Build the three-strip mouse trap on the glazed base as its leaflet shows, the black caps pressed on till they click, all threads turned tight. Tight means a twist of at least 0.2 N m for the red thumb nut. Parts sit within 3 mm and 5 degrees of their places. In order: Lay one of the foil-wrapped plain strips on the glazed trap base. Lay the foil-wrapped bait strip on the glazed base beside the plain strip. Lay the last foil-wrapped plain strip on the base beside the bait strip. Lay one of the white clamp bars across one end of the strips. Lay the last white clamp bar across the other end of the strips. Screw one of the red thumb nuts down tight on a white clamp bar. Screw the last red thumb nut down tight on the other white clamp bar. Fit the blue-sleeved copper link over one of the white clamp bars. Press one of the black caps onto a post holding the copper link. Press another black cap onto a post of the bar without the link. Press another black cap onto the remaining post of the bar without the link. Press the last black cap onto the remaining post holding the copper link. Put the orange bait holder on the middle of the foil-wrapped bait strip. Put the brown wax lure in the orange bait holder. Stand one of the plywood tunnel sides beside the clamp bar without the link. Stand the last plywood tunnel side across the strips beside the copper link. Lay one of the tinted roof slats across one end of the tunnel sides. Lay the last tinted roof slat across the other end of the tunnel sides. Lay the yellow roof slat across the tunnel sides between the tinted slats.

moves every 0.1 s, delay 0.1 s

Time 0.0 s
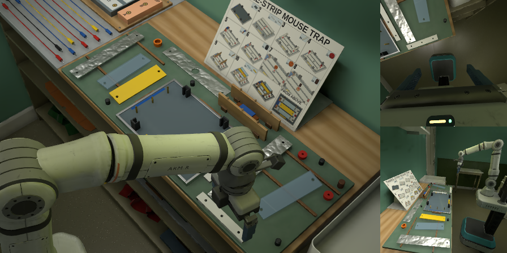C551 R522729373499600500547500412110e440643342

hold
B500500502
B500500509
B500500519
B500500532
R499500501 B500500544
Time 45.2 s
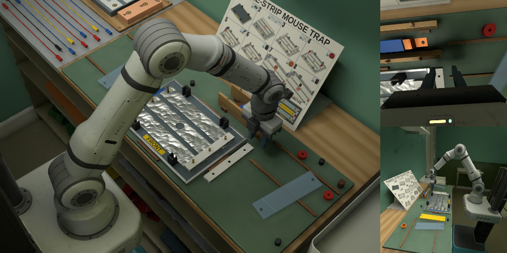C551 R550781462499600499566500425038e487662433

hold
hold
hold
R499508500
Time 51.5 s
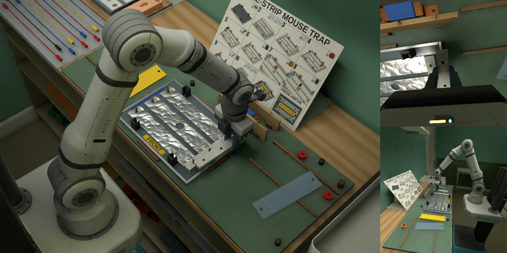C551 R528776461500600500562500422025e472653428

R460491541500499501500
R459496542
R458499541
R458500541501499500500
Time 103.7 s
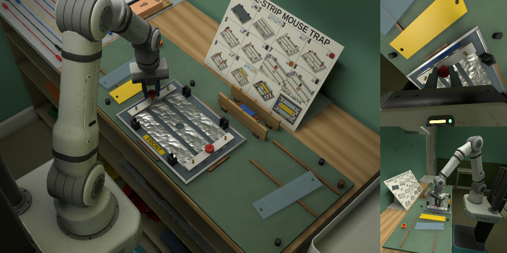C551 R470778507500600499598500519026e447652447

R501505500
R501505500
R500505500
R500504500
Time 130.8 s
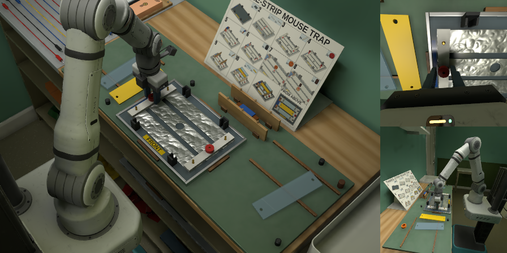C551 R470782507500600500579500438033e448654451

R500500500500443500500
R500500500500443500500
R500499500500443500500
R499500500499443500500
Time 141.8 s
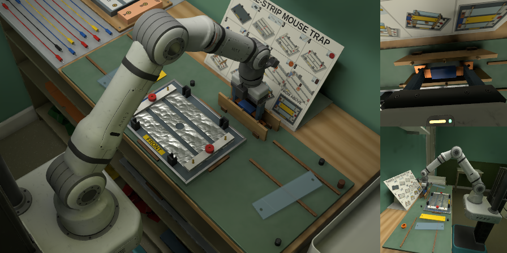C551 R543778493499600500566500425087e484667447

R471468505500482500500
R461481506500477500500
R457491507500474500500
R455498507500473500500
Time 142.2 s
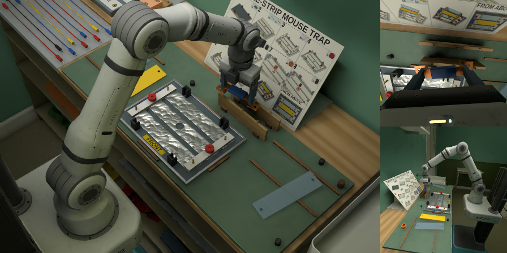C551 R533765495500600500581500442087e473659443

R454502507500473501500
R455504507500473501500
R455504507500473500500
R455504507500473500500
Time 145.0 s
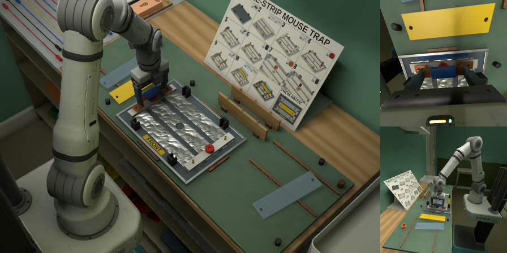C551 R470779507499600499575501566087e447652448

hold
R500500500
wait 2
R499500500500500500510
R499500500500500500509
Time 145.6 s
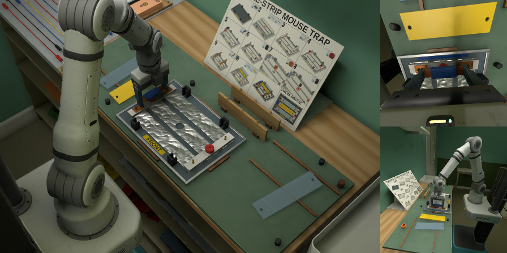C551 R470780507499600499575501566087e448653449

hold
hold
hold
hold
hold
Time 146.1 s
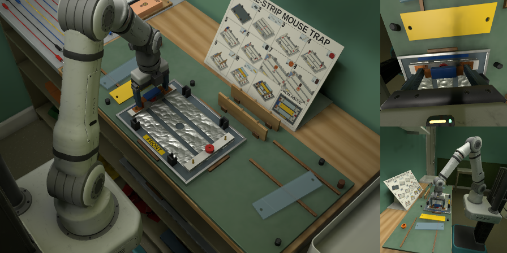C551 R470780507499600499575501566096e448653449

hold
R500491500
R500482500
R496479500500504500500
R490484500500510500460
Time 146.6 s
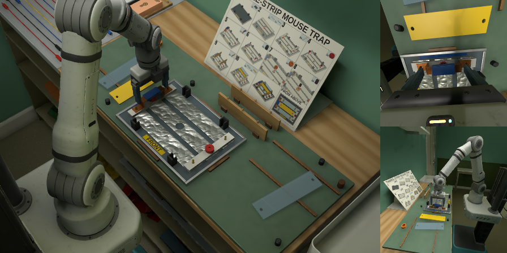C551 R470775507499600499575501566096e447651447

R482491501500517500460
R476496501500522500460
R473499502500525500460
R472500502500526500460
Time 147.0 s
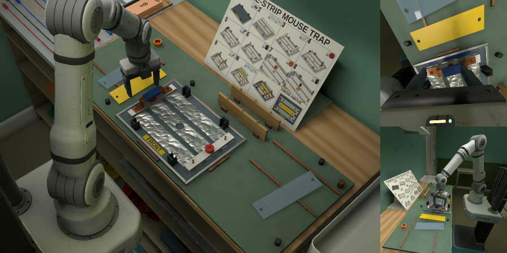C551 R462772507500600499590500544077e443649443

R472500501500527500461
R472500501500527500500
R472501501500527500500
R472502501500527501500
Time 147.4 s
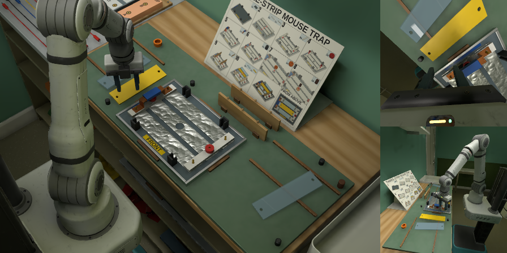C551 R450772508500600499600500507041e439649443

R472503501500527501500
R472505502500526500500
R474511502500524500500
R477517501500522500500
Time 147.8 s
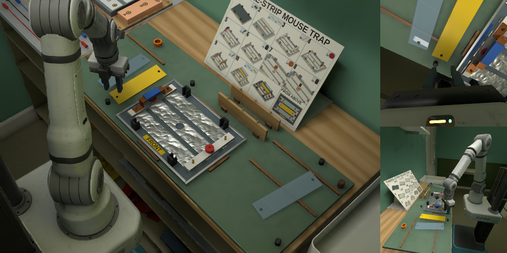C551 R439774509501600499595499469033e434649444

R485519500500515501500
R493517500501507501500
R498511500
R499504500500501500500
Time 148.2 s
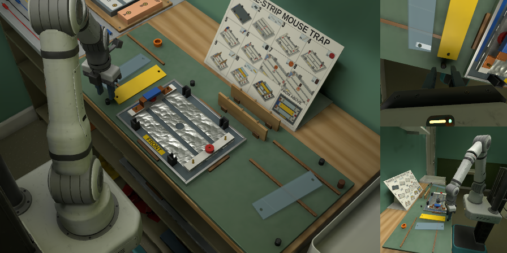C551 R433781509500600500588500452033e432651449

hold
hold
R501509499
R500518499
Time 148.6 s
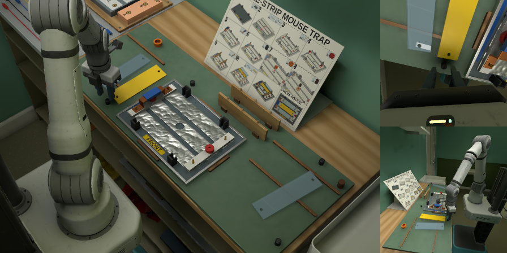C551 R433781509500600499587500452033e432652450

R500520500
R500516500
R500509499
hold
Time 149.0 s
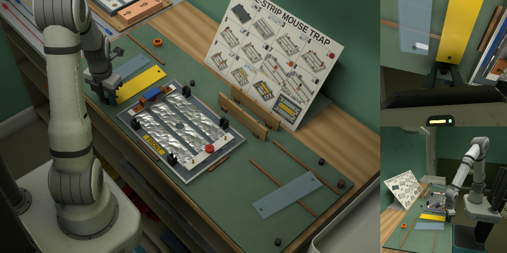C551 R433789509500600499588500452033e432655456

hold
R500499500500500500473
hold
hold
hold
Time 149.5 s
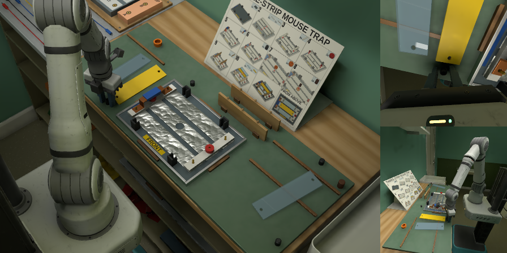C551 R433789509500600499588500452023e432655456

hold
hold
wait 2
R501491499
R505482497
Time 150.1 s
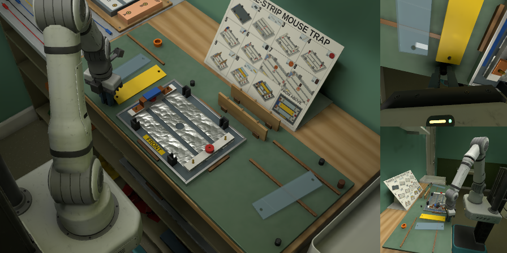C551 R433789509500600499588500452015e432655456

R516476491
R529475486
R538478481
R541482480
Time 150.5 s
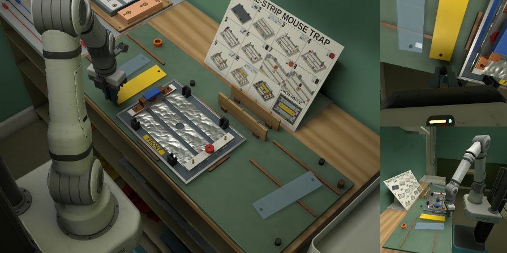C551 R439781506500600499588500452015e435651447

R538489481
R533494484
R522501488
R511506493
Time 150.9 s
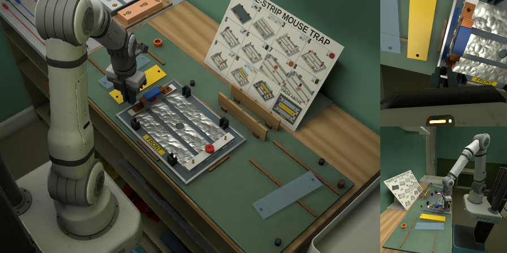C551 R455775498499600500587500452015e440647439

R504506498
hold
hold
hold
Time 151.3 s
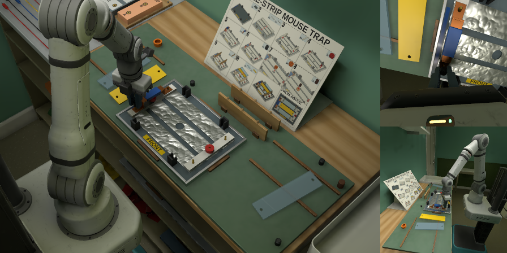C551 R458777496500600499588500452015e441648439

R500501500
R500502500
R500504500
R500505500
R500505500
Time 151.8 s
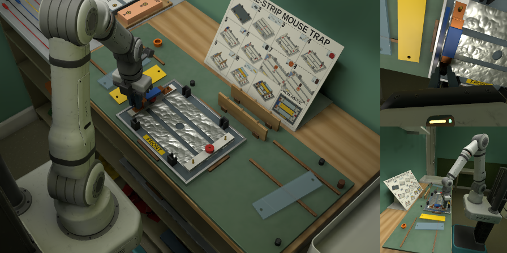C551 R458778496500600499588500452015e441648440

R500505500
R500505500
R500505500
R500505500
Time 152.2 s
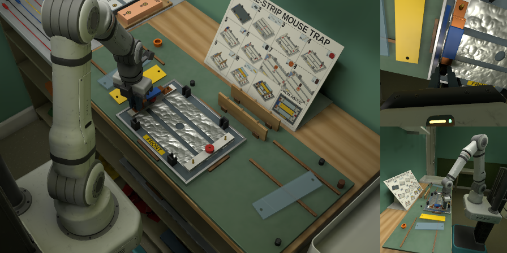C551 R458780496500600499588500452015e442649442

R500505500
R500505500
R500505500
R500504500
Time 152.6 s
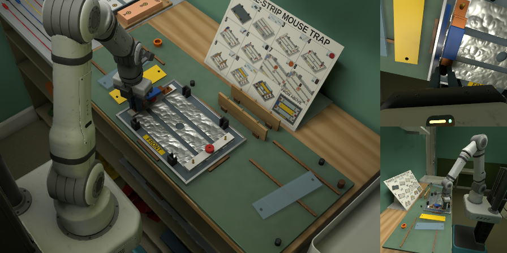C551 R458781496500600499588500452015e442649443

R500503500
R500501500
R500500500
R500499500
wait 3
R500499500500500500513
hold
hold
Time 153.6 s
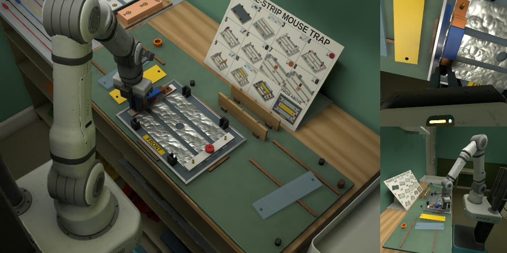C551 R458781496500600499588500452016e442649443

hold
hold
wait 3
R500491500
R501483498
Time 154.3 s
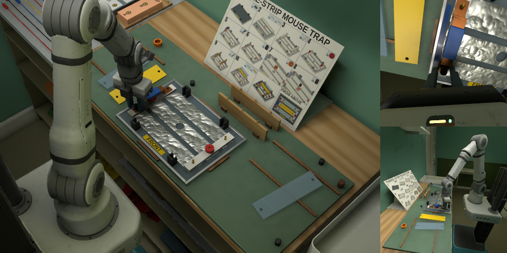C551 R458781496500600499588500452028e442649442

R508481491
R517487482500500500506
R527493472
R534497463
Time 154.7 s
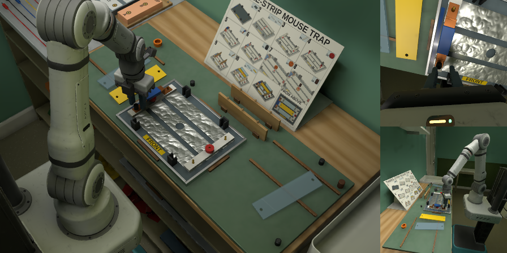C551 R461775492500600499588500452028e441646435

R538500459
R539502459
R539502460
R539502459
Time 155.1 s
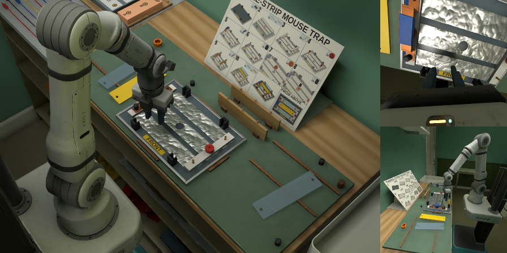C551 R475774476499600500588501452034e444644426

R539502458
R539502458
R539501459
R539501459
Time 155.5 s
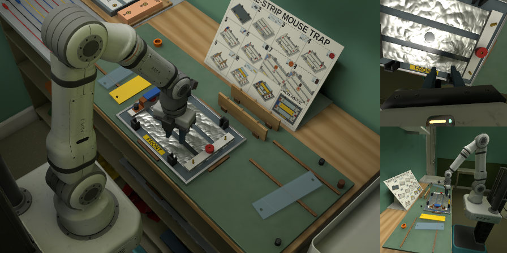C551 R491775459499600500588501452034e448644421

R539502459
R539502458
R539502458
R539502458
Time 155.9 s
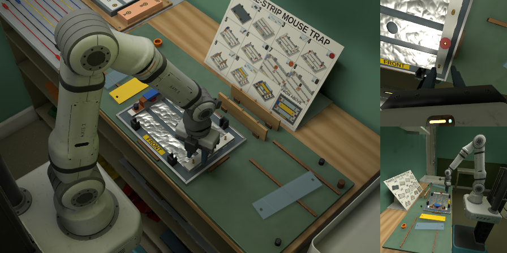C551 R506776442499600500587501452034e454645417

R539503458
R539502459
R539502459
R539502459
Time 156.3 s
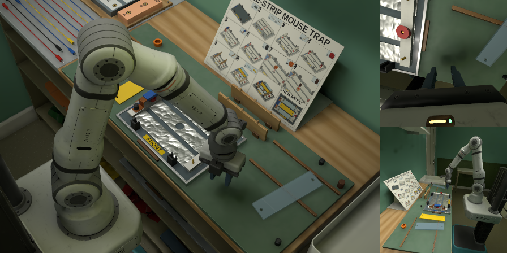C551 R521776424499600501588501452034e464647413

R540502458
R539502458
R539502459
R539503459
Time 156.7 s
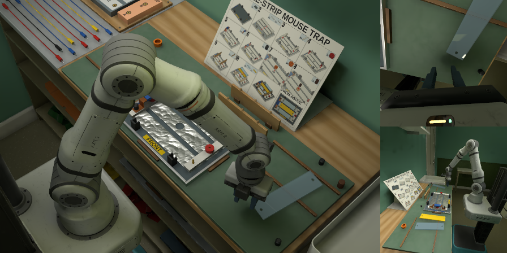C551 R537777407499600501588501452034e474651407

R537504461
R533506464
R525508474
R516509484
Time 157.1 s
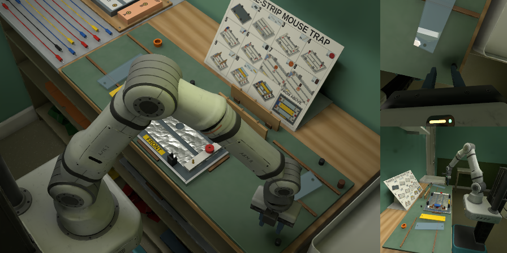C551 R552779391499600500588501452034e485657399

R507506493
hold
hold
hold
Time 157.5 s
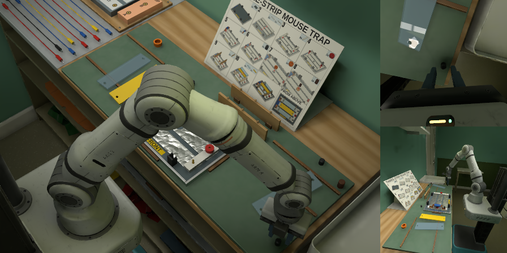C551 R556781386499600500588501452034e489660397

R500506500
R499512500
R499516500
R500515500
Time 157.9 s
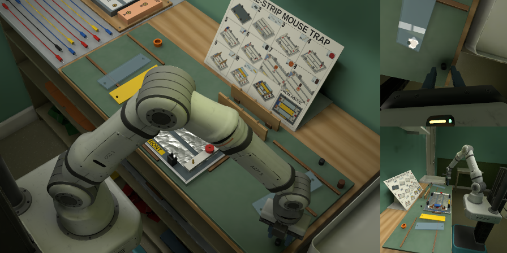C551 R556784386499600500588501452034e490661397

R500512500
R500509500
hold
hold
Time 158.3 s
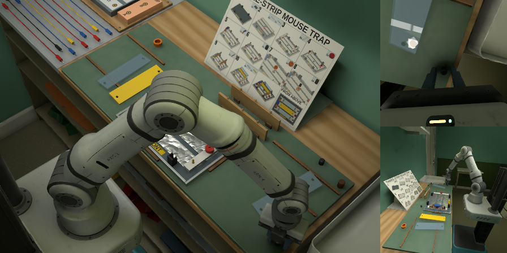C551 R556789386499600500588501452034e493663397

R500500500
R500500500500500500473
hold
hold
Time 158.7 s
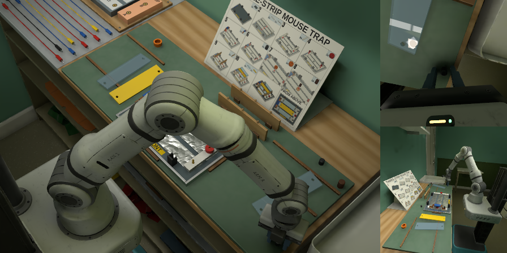C551 R556789386499600500588500452027e493663397

hold
hold
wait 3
R497493503
R493487507
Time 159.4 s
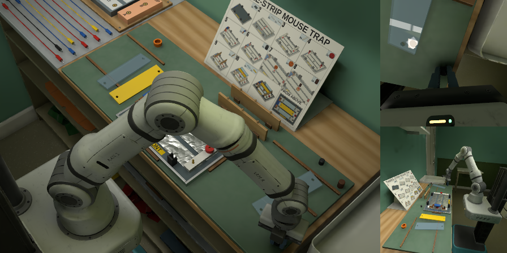C551 R556789386499600500588500452015e493663397

R482484518
R472486529
R466488537
R463491539
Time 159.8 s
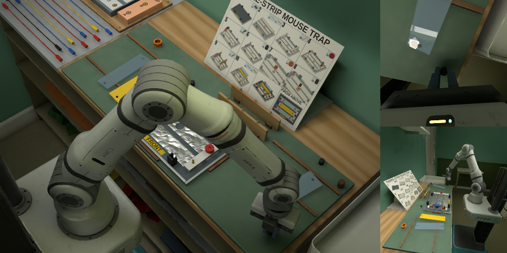C551 R549784393500600500588500452015e486658401

R462492540
R462492540
R462491540
R462492539
